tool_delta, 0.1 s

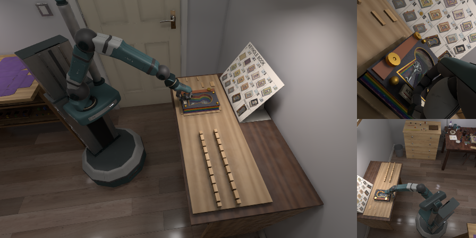R 27 740 744, 3 99 -12, 99 -1 12, 0, tips 16 40 105, 20 50 106, 7 45 62. Base. Camera 811, -1 77 63, 100 2 0

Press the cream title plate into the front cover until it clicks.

R497500493501500500500t502505497i501496497m500500499 B500500500
